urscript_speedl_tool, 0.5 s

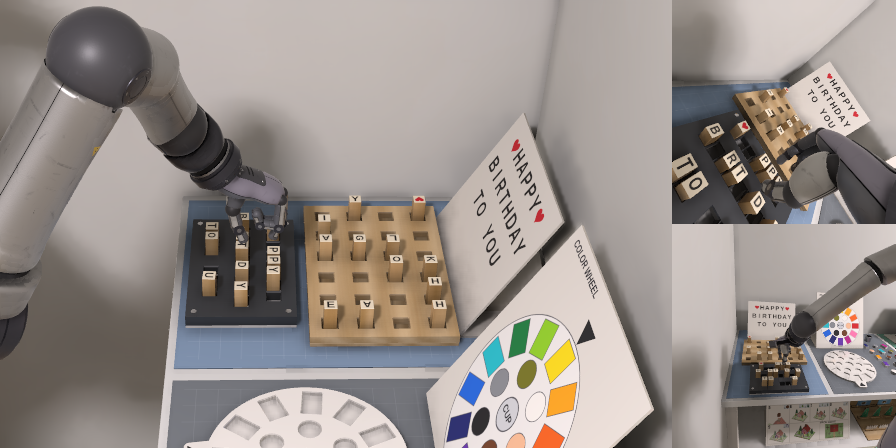R -63 848 1118, 0 100 -1, 97 0 24, 14, tips 13 20 105, 13 58 106, 5 37 61, -8 34 55. Base. Camera 927, 2 60 80, 100 -4 0

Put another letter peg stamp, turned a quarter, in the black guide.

speedl(in_tool([0.082, 0.150, -0.002, 0.00, 0.01, -1.32]), a=5)
rq_move(209)
set_thumb([0.000, 0.000, 0.000])
set_index([0.000, 0.000, 0.000])
set_middle([0.000, 0.000, 0.000])
set_ring([0.000, 0.000, 0.000])
set_base([0.000, 0.000, 0.000])
